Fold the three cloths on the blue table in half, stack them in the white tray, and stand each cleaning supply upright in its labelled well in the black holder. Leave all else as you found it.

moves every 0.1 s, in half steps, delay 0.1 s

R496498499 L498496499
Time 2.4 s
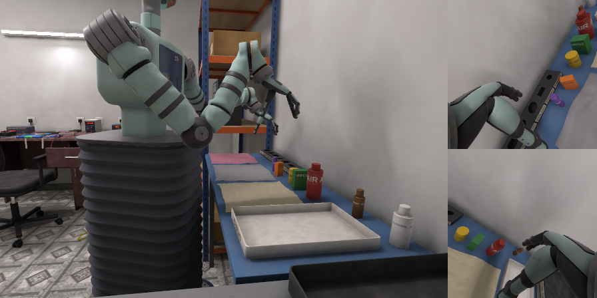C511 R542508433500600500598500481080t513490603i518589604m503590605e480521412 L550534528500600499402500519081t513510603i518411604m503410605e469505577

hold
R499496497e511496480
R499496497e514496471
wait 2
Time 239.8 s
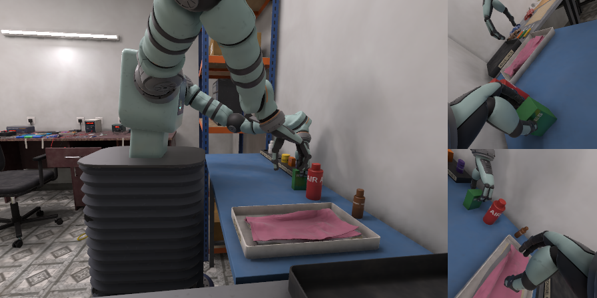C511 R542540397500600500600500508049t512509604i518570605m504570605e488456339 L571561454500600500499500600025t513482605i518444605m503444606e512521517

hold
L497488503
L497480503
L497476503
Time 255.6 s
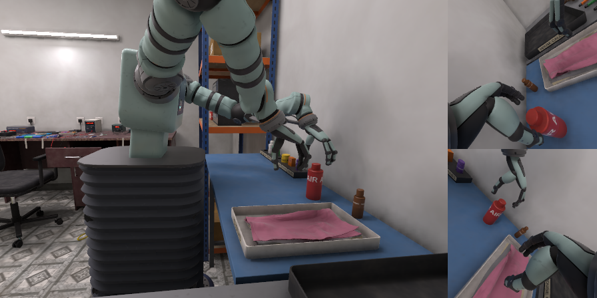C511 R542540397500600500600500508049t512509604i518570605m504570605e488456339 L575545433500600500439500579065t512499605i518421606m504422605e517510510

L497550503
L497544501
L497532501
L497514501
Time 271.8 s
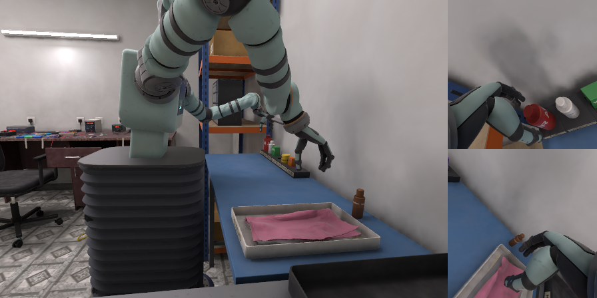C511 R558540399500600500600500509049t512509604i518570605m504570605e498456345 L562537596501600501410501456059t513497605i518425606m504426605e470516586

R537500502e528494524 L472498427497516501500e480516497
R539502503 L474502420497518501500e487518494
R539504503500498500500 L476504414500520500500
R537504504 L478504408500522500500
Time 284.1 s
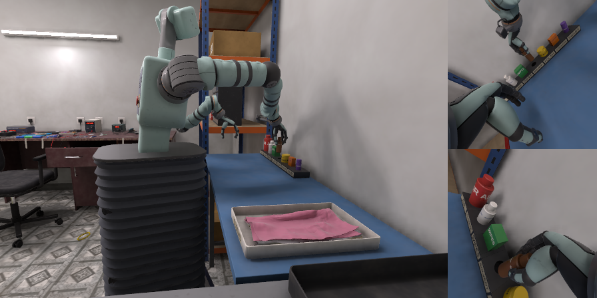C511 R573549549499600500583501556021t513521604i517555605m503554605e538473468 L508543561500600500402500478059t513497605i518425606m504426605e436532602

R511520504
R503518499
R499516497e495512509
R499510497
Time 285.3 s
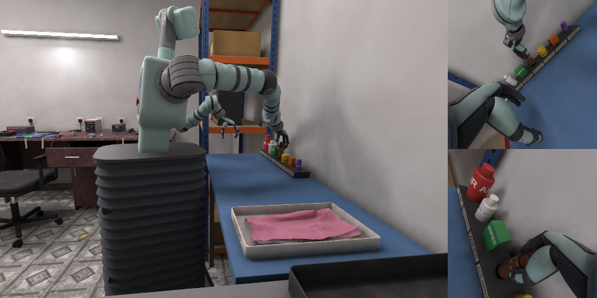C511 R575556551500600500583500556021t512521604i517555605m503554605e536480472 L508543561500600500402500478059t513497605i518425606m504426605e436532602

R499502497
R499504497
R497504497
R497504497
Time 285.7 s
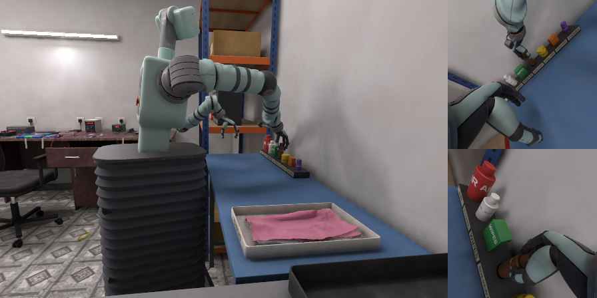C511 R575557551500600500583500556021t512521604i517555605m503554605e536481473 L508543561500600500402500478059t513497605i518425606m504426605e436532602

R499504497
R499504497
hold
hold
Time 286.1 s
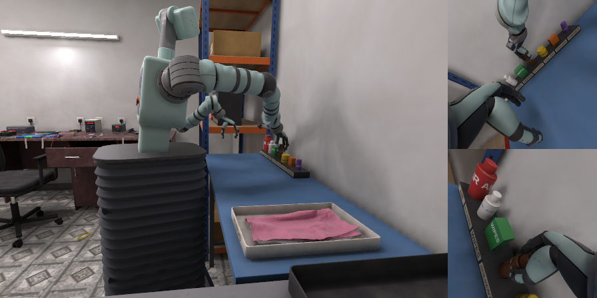C511 R575559551500600500583500556021t512521604i517555605m503554605e536482473 L508543561500600500402500478059t513497605i518425606m504426605e436532602

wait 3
R499494496
hold
R497496495
hold
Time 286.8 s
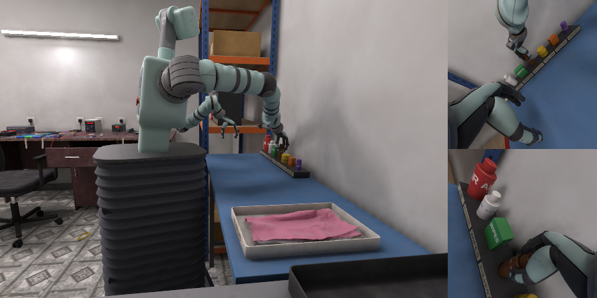C511 R575558550500600500583500556021t512521604i517555605m503554605e536482473 L508543561500600500402500478059t513497605i518425606m504426605e436532602

hold
R499502497
R499508497
R499510497
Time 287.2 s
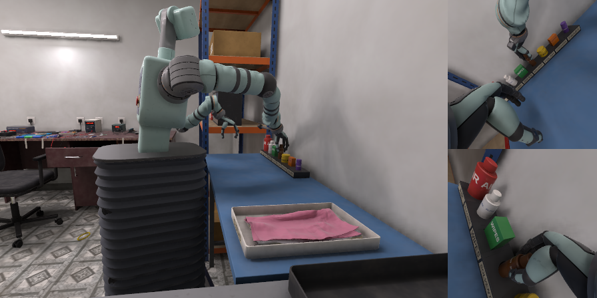C511 R575559550500600500583500556021t512521604i517555605m503554605e536482473 L508543561500600500402500478059t513497605i518425606m504426605e436532602

R499512497
R497510497
R497506497
R497502497
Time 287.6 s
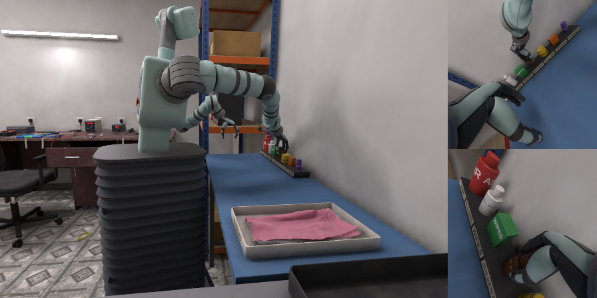C511 R575562550500600500583500556021t512521604i517555605m503554605e535484473 L508543561500600500402500478059t513497605i518425606m504426605e436532602

R499502497
hold
hold
hold
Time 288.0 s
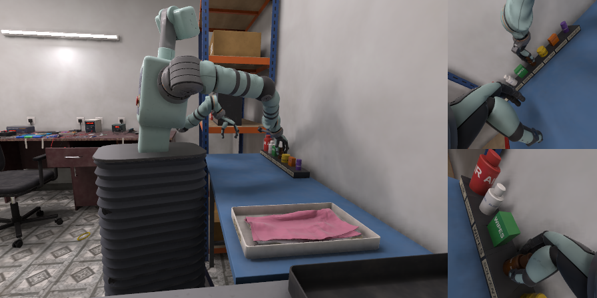C511 R575563550500600500583500556021t512521604i517555605m503554605e535485474 L508543561500600500402500478059t513497605i518425606m504426605e436532602

Rt501507499i500495499m500497499
Rt501500500i500499500m500499500
Rt500499500i500501500m500501500
Rt500499500i500502500m500502500
Rt500499500i500503500m500503500
Rt500498500i500503500m500503500
Rt500492500i500509500m500510500
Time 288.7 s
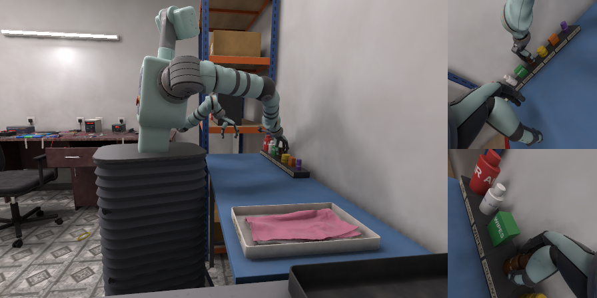C511 R575563550500600500583500556026t512518604i518557605m503556605e535485474 L508543561500600500402500478059t513497605i518425606m504426605e436532602

Rt500493500i500509500
Rt500496500
hold
hold
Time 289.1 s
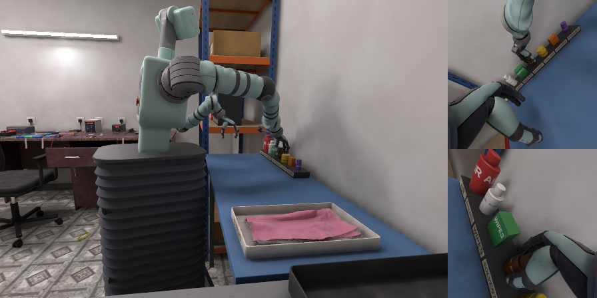C511 R575563550500600500583500556041t512512605i518566606m503566605e535485474 L508543561500600500402500478059t513497605i518425606m504426605e436532602

hold
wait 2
R497486497
R497474497
R499468497
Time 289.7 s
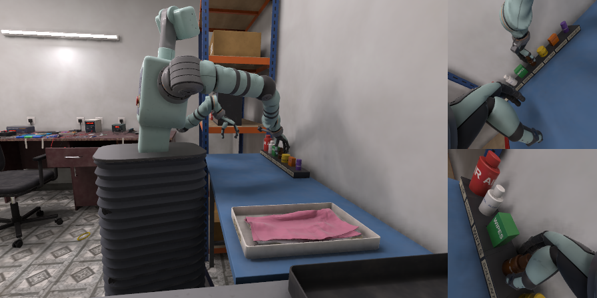C511 R575561550500600500583500556042t512512604i518567606m503566605e535485473 L508543561500600500402500478059t513497605i518425606m504426605e436532602

R497468497
R499464496
R499462497
R499462497e501476498
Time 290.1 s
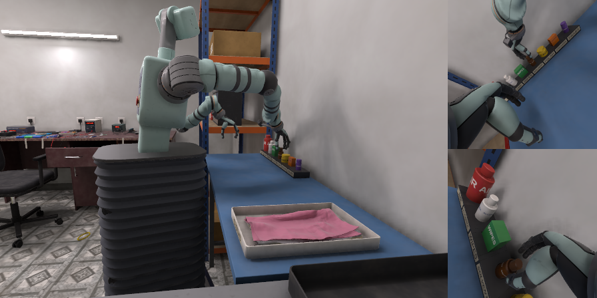C511 R575555550500600500583500556042t512512604i518567606m503566605e536480472 L508543561500600500402500478059t513497605i518425606m504426605e436532602

R497462495t501499500i500501500m500501500e501474496
R491466484e505470485
R480468472500502500500t500498500i500502500m500503500
R467472453500506500500t500497500i500503500m500504500
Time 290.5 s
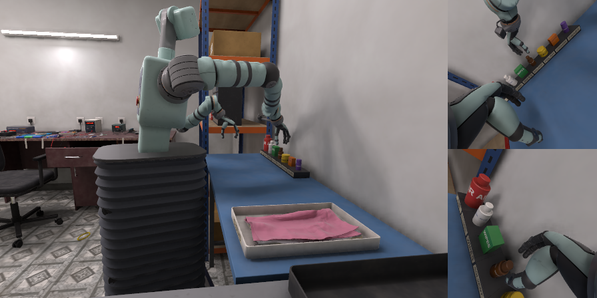C511 R573547548500600500583500555043t513511604i518568606m503567605e538471468 L508543562500600500402500478059t513497605i518425606m504426605e436532602

R458476435500508500500i500502500m500502500
R455478428499506502500t500495500i500505500m500504500
R457482427499506502500t500497500i500502500m500502500
R457484427499508502500t500494500i500505500m500506500
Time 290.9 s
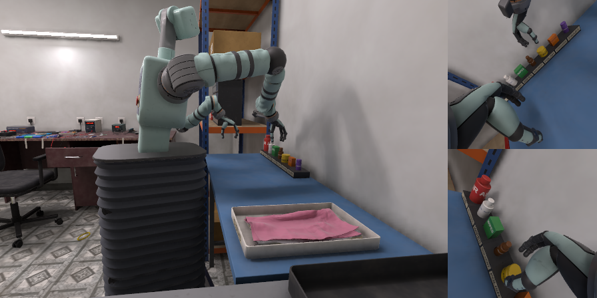C511 R565543535500600501586499551051t513508605i518571606m503571605e540463459 L508543561500600500402500478059t513497605i518425606m504426605e436532602

R459486427499508502500t500498500i500502500m500503500
R462488426497506501500t500494500i500506500m500506500
R463488427498506499500t500497500i500503500m500502500e498472451
R465490429499508502500t500494500i500506500m500505500e497478459
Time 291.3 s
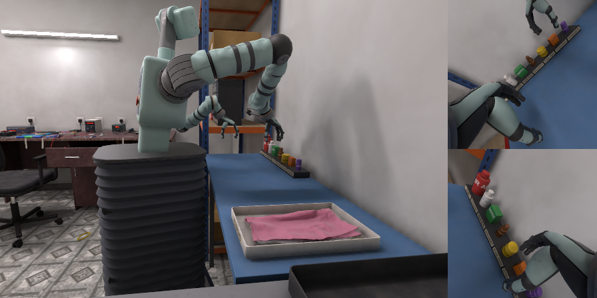C511 R557540520501600501588499547060t512503605i518576606m503576605e541456447 L508543561500600500402500478059t513497605i518425606m504426605e436532602

R467490434499506502500t500497500i500503500
R472492438498506499500t500495500i500505500m500505500
R475494443497506501500
R477494450499504502500t500496500i500503500m501504500
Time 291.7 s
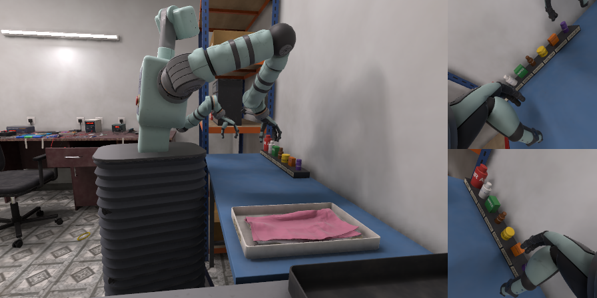C511 R550538506501600501591499542071t512498605i518581606m503581605e540452437 L508543561500600500402500478059t513497605i518425606m504426605e436532602

R481496456500504500500t500497500i500503500m501503500
R483498463m500503500
R486498468497502501500t500498500i500502500m500502500
R487498470497502501500
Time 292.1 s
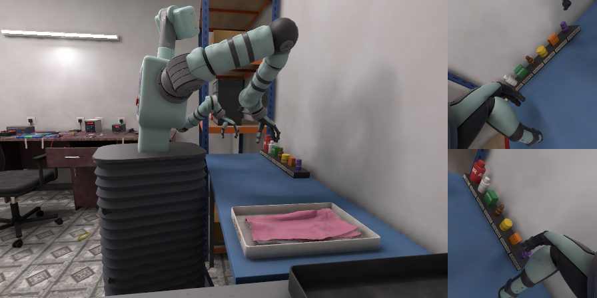C511 R546538497500600501592499540078t512494605i518585606m504584605e539451429 L508543561500600500402500478059t513497605i518425606m504426605e436532602

R487496475500502500500m500501500
R492496487500502500500
R497498495
hold
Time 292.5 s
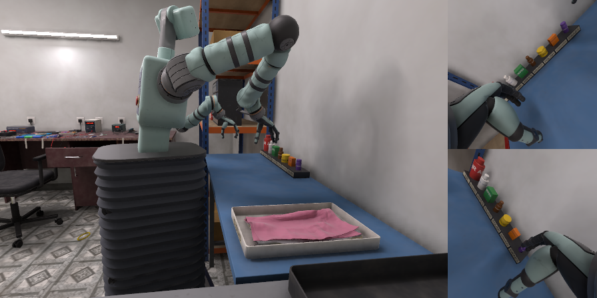C511 R544538493500600500592500539079t512493604i518585606m503585605e539451425 L508543561500600500402500478059t513497605i518425606m504426605e436532602

hold
hold
hold
hold
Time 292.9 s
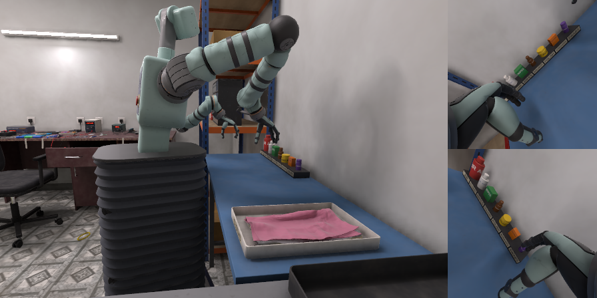C511 R544538493500600500592500539080t512493604i518585606m503585605e539451425 L508543561500600500402500478059t513497605i518425606m504426605e436532602

R498498499
hold
R498498499
hold
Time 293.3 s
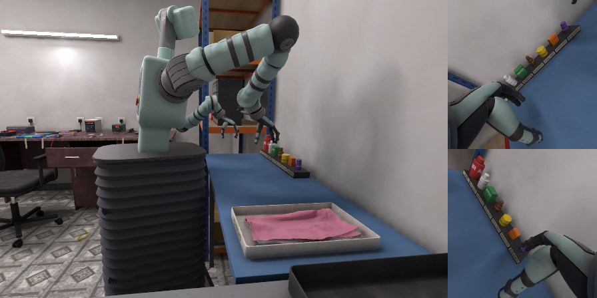C511 R544538493500600500592500539080t512493604i518585606m503585605e539451425 L508543561500600500402500478059t513497605i518425606m504426605e436532602

hold
hold
hold
hold
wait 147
done
